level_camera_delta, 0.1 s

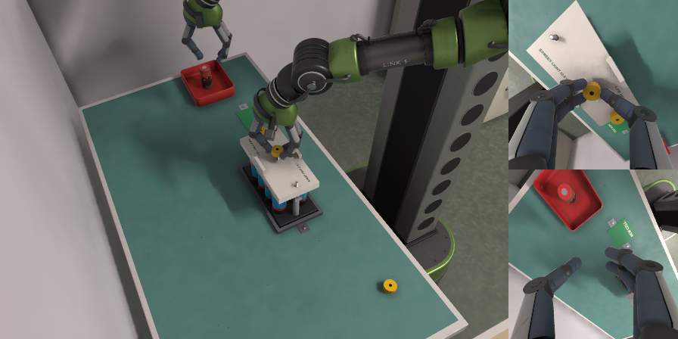R -149 657 932, 0 100 0, 99 0 -12, 34, tips 0 -26 145, 12 25 147, -12 25 147. L 6 710 655, 0 100 -1, -96 0 26, 16, tips 0 17 145, 12 -17 146, -12 -16 146. Base. Camera 1557, -4 76 64, 100 6 0

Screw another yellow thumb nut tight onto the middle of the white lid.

R500500500500500500499t500500500i500500500m500500500 L499506500500500500485t500490496i500509497m500509497 B500500500
